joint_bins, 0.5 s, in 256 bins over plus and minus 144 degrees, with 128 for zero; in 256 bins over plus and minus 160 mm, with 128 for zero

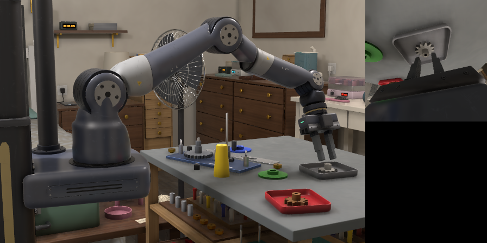R joints -8 73 37 -26 73 -79, 709 2 52, 5 -42 -91, 99 11 0, 30. Torso joints 465. Base. Camera -139 -1289 389, 30 94 -16, 95 -30 -1

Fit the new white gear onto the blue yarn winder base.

128 131 126 128 129 131 0 128 128 128 128
